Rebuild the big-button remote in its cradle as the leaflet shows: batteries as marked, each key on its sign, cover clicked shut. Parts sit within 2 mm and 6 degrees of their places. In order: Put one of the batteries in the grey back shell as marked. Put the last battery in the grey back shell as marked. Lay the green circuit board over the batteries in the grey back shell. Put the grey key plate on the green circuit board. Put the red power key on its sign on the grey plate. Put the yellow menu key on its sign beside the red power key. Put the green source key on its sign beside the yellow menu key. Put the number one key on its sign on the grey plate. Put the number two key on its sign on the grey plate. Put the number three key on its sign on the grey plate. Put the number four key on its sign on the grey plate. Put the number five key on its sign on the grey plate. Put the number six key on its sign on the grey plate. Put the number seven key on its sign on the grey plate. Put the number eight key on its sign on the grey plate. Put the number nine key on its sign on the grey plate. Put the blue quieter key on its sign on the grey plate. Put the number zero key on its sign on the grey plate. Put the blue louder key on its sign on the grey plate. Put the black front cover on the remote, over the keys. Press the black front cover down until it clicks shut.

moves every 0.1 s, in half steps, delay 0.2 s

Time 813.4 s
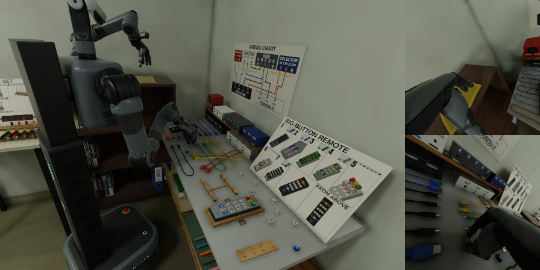C526 R490633500507600500596494472002t517532624i524558626m506544575r487540567e441612423 L413534558501600500484500401096t517513622i529394623m506393625r482393621e326508557

Rr500500498
hold
hold
hold
R500494500
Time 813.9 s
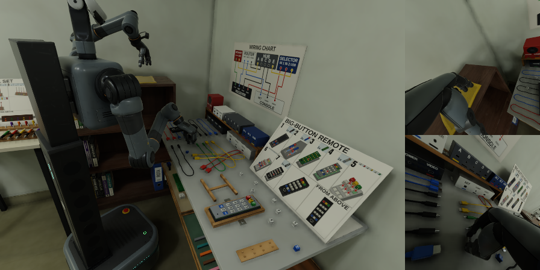C526 R490633499507600500596494472002t516532624i524558625m506544573r487540565e441612423 L413534558501600500484500401096t517513622i529394623m506393625r482393621e326508557

R502482499
R500454497
R502432490e517496515
R514432466498498501500e521496491
R527446437498496501500
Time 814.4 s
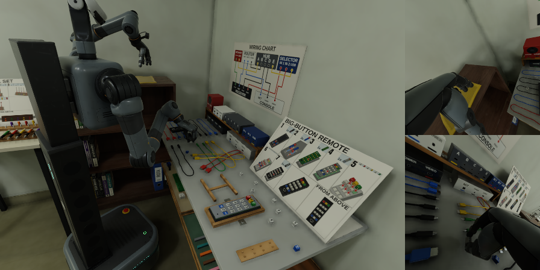C526 R490626499507600500596494472002t516533624i524558625m506544573r487540565e443612425 L414534558501600500484500401096t517513622i529394623m506393625r482393621e326508557

R536472417500494500500
R542492409500492500500e484502426
R544498405498490501500e469500427
R544500405498492501500
R544502405500492500500
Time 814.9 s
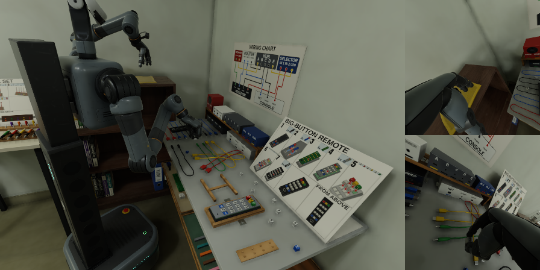C526 R499617479506600500597494478002t516533624i524558625m506544573r487540565e442612409 L414534558501600500484500401096t517513622i529394623m506393625r482393621e326508557

R543500406500492500500
R544500405500492500500
R544500405500492500500
R544500405500492500500e477472434
R544500408500492500500e478470441
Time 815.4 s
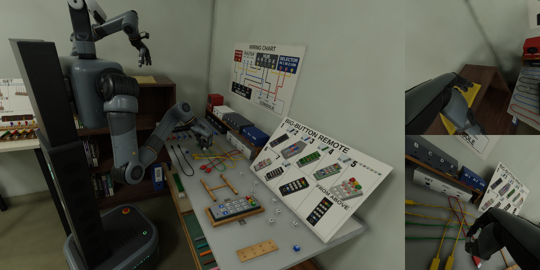C526 R511617453505600501599495486002t516533624i524558625m506544573r487540565e435607388 L414534558501600500484500401096t517513622i529394623m506393625r482393621e326508557

R544500405497492500500e476472448
R544500405499492498500e478472456
R544502405500492500500e480474459
R544500405500492500500e487474464
R544500405500492500500e492474468
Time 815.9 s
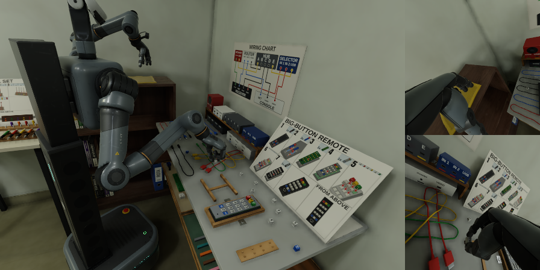C526 R523617426504600501600496494002t516533624i524558625m506544573r487540565e429599374 L413534558501600500484500401096t517513622i529394623m506393625r482393621e326508557

R544502405498492501500e498474468
R544502405497492500500e505476471
R544500405499494498500e506476472
R544502408500496500500
R541506413500498500500
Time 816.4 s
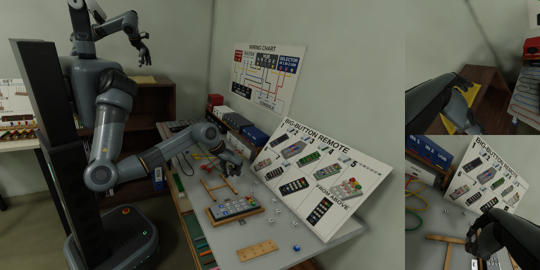C526 R535617400503600501600497502002t516533624i524558625m506544573r487540565e429592366 L413534558501600500484500401096t517513622i529394623m506393625r482393621e326508557

R528520439
R515532467
R507532487
R502522496
R498510501
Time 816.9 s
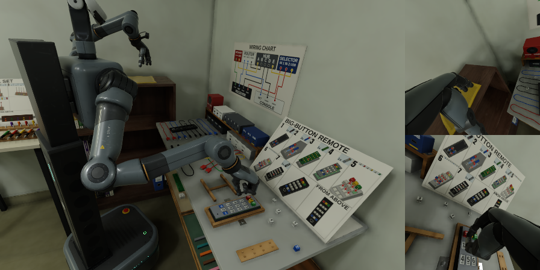C526 R543622383503600501600497504002t516533624i524558625m506544573r487540565e431590364 L414534558501600500484500401096t517513622i529394623m506393625r482393621e326508557

R498504501
hold
hold
R500504500
R500508500
hold
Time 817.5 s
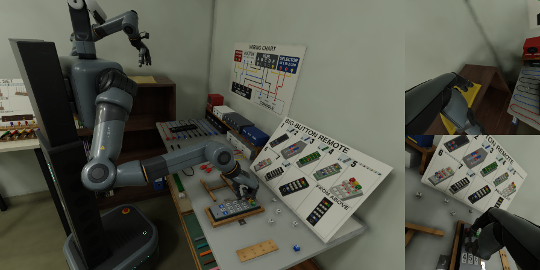C526 R543624383504600501600496504002t516533624i524558625m506544573r487540565e431591364 L413534558501600500484500401096t517513622i529394623m506393625r482393621e326508557

hold
hold
hold
R497502500500502500500
hold
R500502500t501502500i500498500m500500499
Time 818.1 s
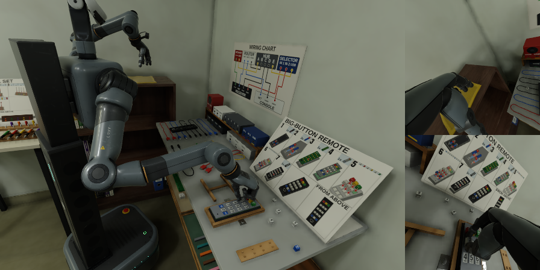C526 R543625383504600501600496503002t516533624i524558625m506544573r487540565e430591365 L413534558501600500484500401096t517513622i529394623m506393625r482393621e326508557

Rt501501500i500499500
Rt500499500i500501500m500500501
Rt500499500m500500501
Rt500498500i500502500
Rt500497500i500502500
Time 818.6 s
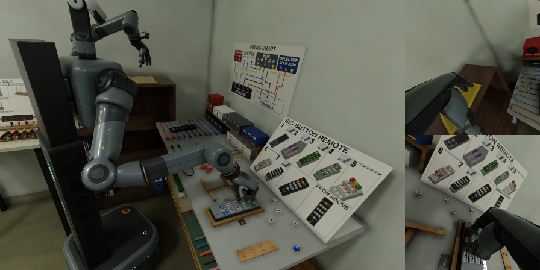C526 R543626383504600501600496503004t516531624i525559625m506544573r487540565e430591365 L414534558501600500484500401096t517513622i529394623m506393625r482393621e326508557

Rt500498500
Rt500500499i500502500r500500501
Rt500501500m500500501
R497500500
R496498498r500500501
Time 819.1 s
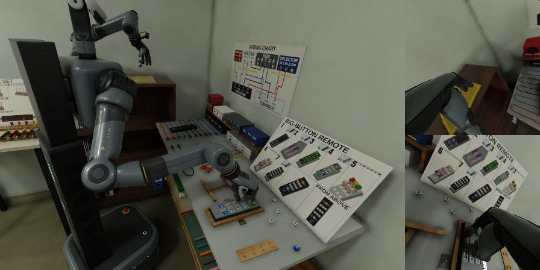C526 R543626383504600501600496503006t516530623i525561625m506544573r487540565e430591365 L413534558501600500484500401096t517513622i529394623m506393625r482393621e326508557

Rt500501500
hold
Rm500500501
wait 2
R498494501
R498488501
R500480500
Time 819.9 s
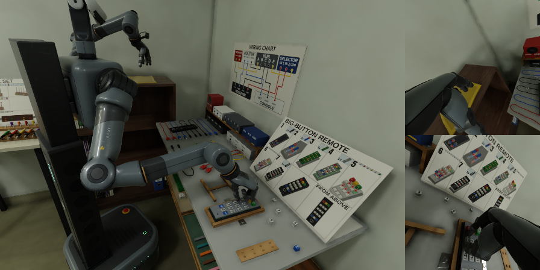C526 R543625383504600501600496503006t516531624i525562625m506544575r487540566e430591364 L414534558501600500484500401096t517513622i529394623m506393625r482393621e326508557

R498472504500498500500
R493470526500490500500
R486474555500482500500
R480484580500476500500
R478494594500474500500
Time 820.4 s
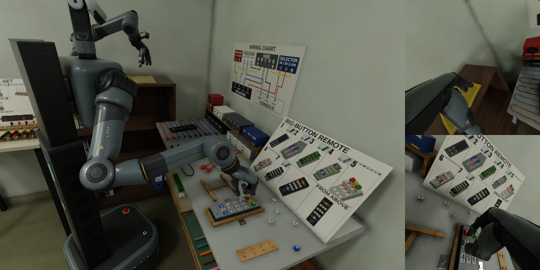C526 R542619387504600501600496508006t516531624i525562625m506544575r487540566e431589363 L414534558501600500484500401096t517513622i529394623m506393625r482393621e326508557

R476498601500472500500
R476500601503472500500t500499500i500501500
R476500601503472500500
R478500600502472499500
R476500601502472499500
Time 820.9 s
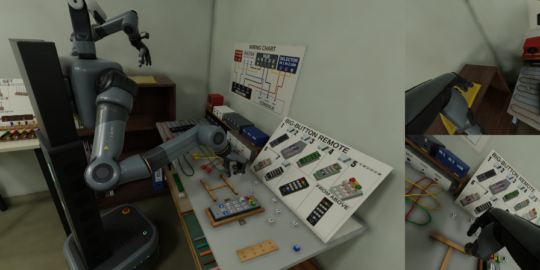C526 R535618414504600503594496533006t516530624i525562625m506544575r487540566e434591365 L413534558501600500484500401096t517513622i529394623m506393625r482393621e326508557

R477498598501472502500
R477498598501472502500
R478500600502472499500
R478500600502472499500
R478500600503472500500i500501500
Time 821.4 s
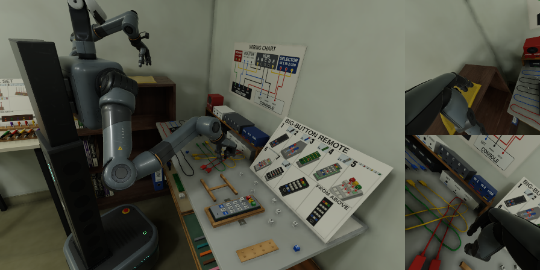C526 R529618442503600504582495557007t516530624i525563625m506544575r487540566e445593369 L413534558501600500484500401096t517513622i529394623m506393625r482393621e326508557

R478500600503472500500
R477500598502472499500
R478498600502472499500
R479498599501472502500t500499500
R478500600501472502500
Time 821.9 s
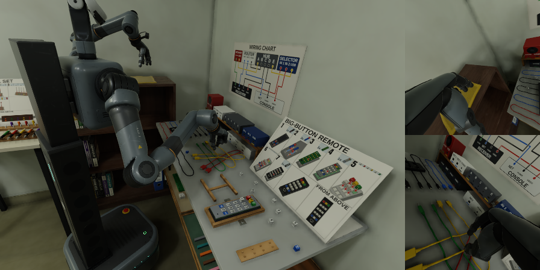C526 R523618470503600505564494577007t516530624i525564625m506544575r487540566e459595379 L414534558501600500484500401096t517513622i529394623m506393625r482393621e326508557

R477500598502474499500
R478500600502474499500
R479500599503472500500
R478498600503472500500
R478500600503472500500
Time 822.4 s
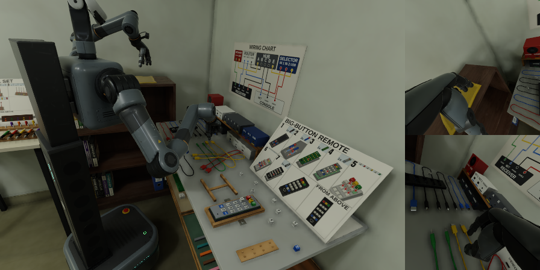C526 R517618498501600506542494591008t516529624i525564625m506544575r487540566e473596397 L413534558501600500484500401096t517513622i529394623m506393625r482393621e326508557

R478500600503472500500
R479498602503472500500
R479498602503472500500
R481500600503472500500
R479500599503474500500
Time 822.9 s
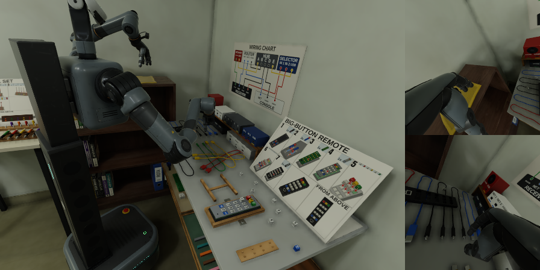C526 R511618526498600507516493598008t516529624i525564625m506544575r487540566e482593419 L413534558501600500484500401096t517513622i529394623m506393625r482393621e326508557

R479498602503474500500
R479498602500472500500
R479498602500472500500
R480498603503474500500
R482502599503478500500
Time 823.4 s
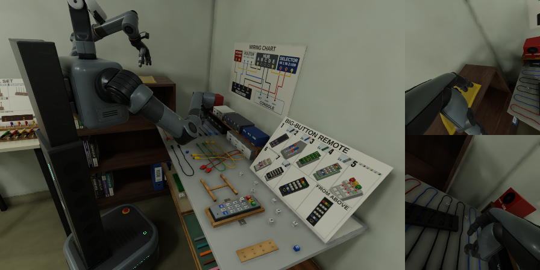C526 R505618554496600506489493599008t516529624i525564625m506544575r487540566e485583447 L414534558501600500484500401096t517513622i529394623m506393625r482393621e326508557

R483516588503486500500
R484530572
R491542540
R497544513
R500530500
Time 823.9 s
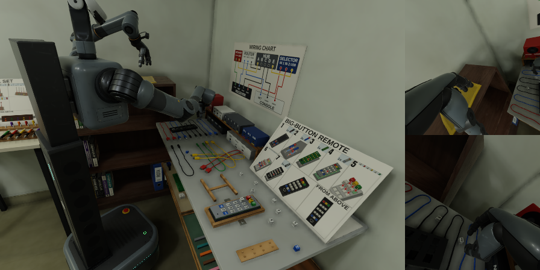C526 R499622577494600507475492596008t516529624i525564625m506544575r487540566e477571470 L413534558501600500484500401096t517513622i529394623m506393625r482393621e326508557

R502512499
R500502500
hold
hold
hold
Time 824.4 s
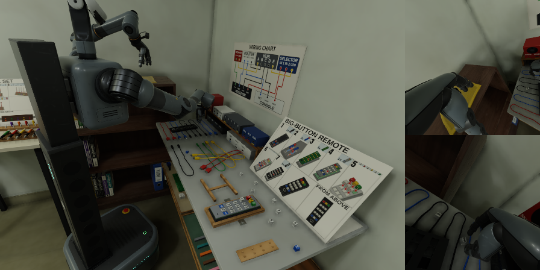C526 R499627578494600507476491597008t516529624i525564625m506544575r487540566e476571471 L414534558501600500484500401096t517513622i529394623m506393625r482393621e326508557

R495512504
R491524508
R492528506500502500500
R497522503
R502512499
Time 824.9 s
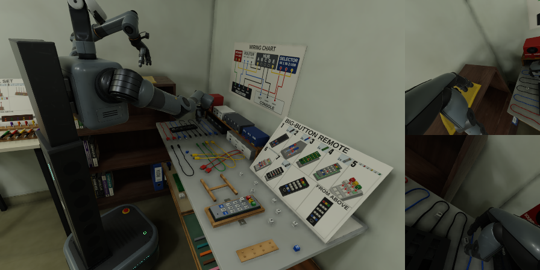C526 R498631579494600507476491597008t516529624i525564625m506544575r487540566e474571473 L414534558501600500484500401096t517513622i529394623m506393625r482393621e326508557

hold
Rt500499500
Rt500503500i499495500
Rt500505500i499493500
Ri499493499
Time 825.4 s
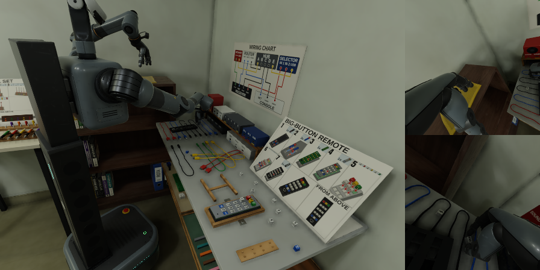C526 R498633579494600507477491597008t517529624i525564625m506544575r487540566e473570473 L413534558501600500484500401096t517513622i529394623m506393625r482393621e326508557

Rt500506500i499492499
Rt501503499i500496499
Rm500500498r500500499
hold
Rt500503499m500500498r500500498
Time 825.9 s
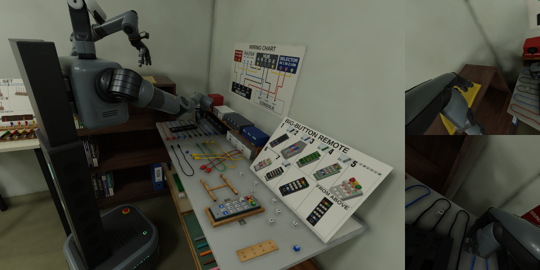C526 R498633579494600507477492597002t517532624i524557626m506544575r487540566e473570473 L413534558501600500484500401096t517513622i529394623m506393625r482393621e326508557

hold
hold
R498496501
R500484500
R502456496
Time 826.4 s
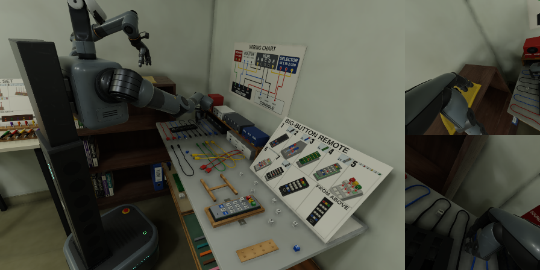C526 R498633579494600507477492597002t516532624i524557625m506544573r487540564e473571473 L413534558501600500484500401096t517513622i529394623m506393625r482393621e326508557

R504434486
R509434460
R514450432500502500500
R521474411500512500500 L502500499
R521492401498522501500
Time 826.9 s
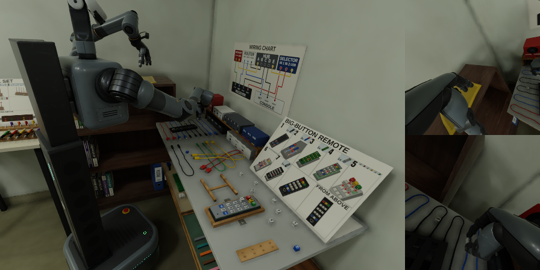C526 R500619573495600508477491597002t516532624i524557625m506544573r487540564e481577460 L413534558501600500484500401096t517513622i529394623m506393625r482393621e326508557

R521502398498528501500
R519502402498530501500
R519502402498530501500
R521502401498530501500
R522502400498530501500
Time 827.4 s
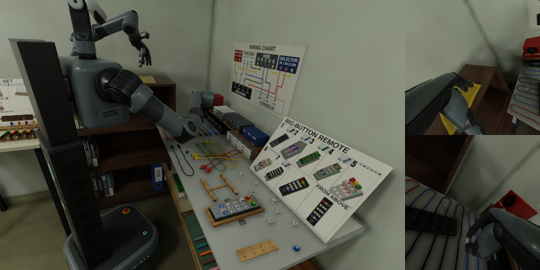C526 R506617546497600509500491600002t516532624i524557625m506544573r487540564e484590432 L414534558501600500484500401096t517513622i529394623m506393625r482393621e326508557

R522502400498532501500
R522502400498532501500
R522502400497532500500
R523502402497532500500
R523502402498532501500
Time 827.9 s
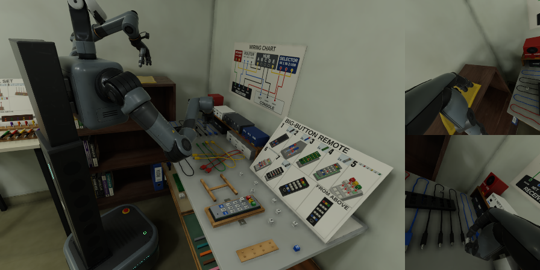C526 R512617519500600508529492595002t516532624i524557625m506544573r487540564e478596408 L414534558501600500484500401096t517513622i529394623m506393625r482393621e326508557

R523502402498532501500
R525502400497532500500
R524502399498532501500
R524502399498532501500
R523502402497530500500
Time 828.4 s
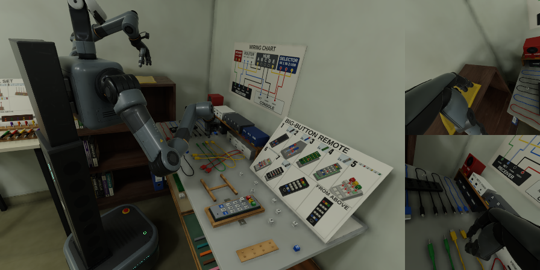C526 R519617491502600507557493582002t516532624i524557625m506544573r487540564e467597388 L414534558501600500484500401096t517513622i529394623m506393625r482393621e326508557

R523502402497530500500
R525502400498532501500
R525500400498532501500
R523500402498532501500
R523502402498532501500
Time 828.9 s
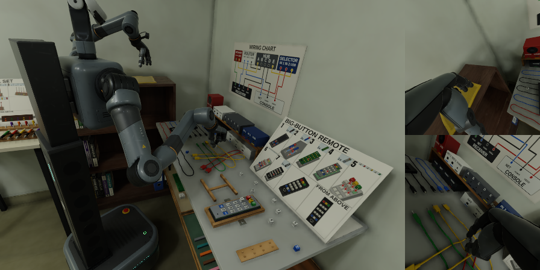C526 R525617463503600506578494562002t516532624i524557625m506544573r487540564e453595374 L414534558501600500484500401096t517513622i529394623m506393625r482393621e326508557

R525502400498532501500
R525500403497532500500
R525500403497532500500
R523500402498532501500
R523500402498530501500
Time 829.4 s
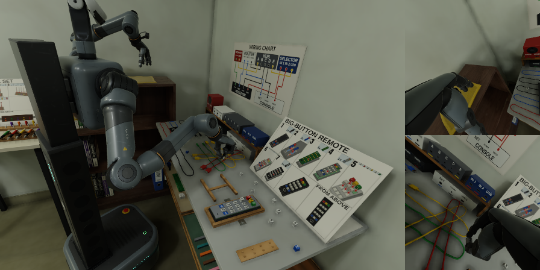C526 R532617436504600504593495535002t516532624i524557625m506544573r487540564e441593368 L414534558501600500484500401096t517513622i529394623m506393625r482393621e326508557

R523502402498532501500
R523502402498532501500t502503500m500500499
R525500403497530500500
R526500402497526500500
R523500402498518501500
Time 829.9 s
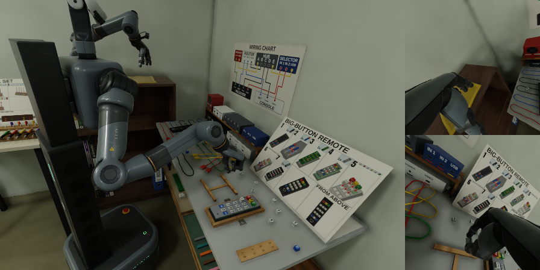C526 R538617408503600502600497506002t517532624i524557625m506544572r487540564e434592366 L414534558501600500484500401096t517513622i529394623m506393625r482393621e326508557

R523502404500510500500
R521506411e495480481
R515520436
R508532465
R504532486
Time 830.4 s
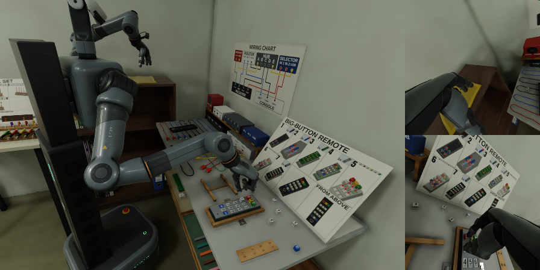C526 R544618383503600501600497494002t517532624i524557626m506544572r487540564e433589363 L414534558501600500484500401096t517513622i529394623m506393625r482393621e326508557

R500522497
R498510501t500503499
hold
hold
R501500502
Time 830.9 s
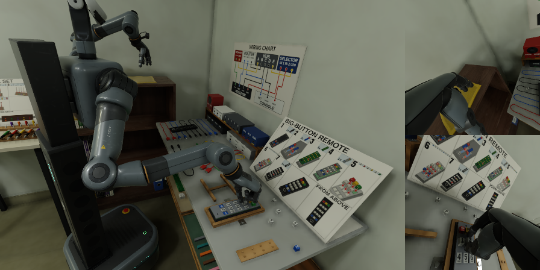C526 R545624380504600501600497494002t517532624i524557626m506544572r487540564e432590364 L414534558501600500484500401096t517513622i529394623m506393625r482393621e326508557

hold
R500504500500498500500
R500506500500496500500
R500506500
R500504500t500502499i500498499
